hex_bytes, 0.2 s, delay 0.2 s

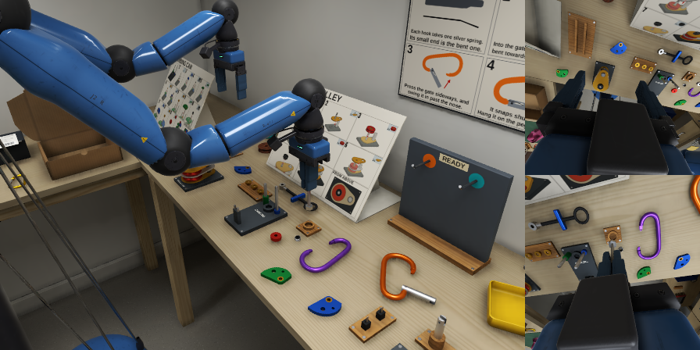R 93 513 853, 2 100 1, 56 0 -83, 7. L -110 381 1196, 0 100 0, 63 0 -78, 94. Base. Camera 652, -2 49 87, 100 4 0

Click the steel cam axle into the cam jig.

75B61976F80A8F5805FFB800800800800800800000800800800
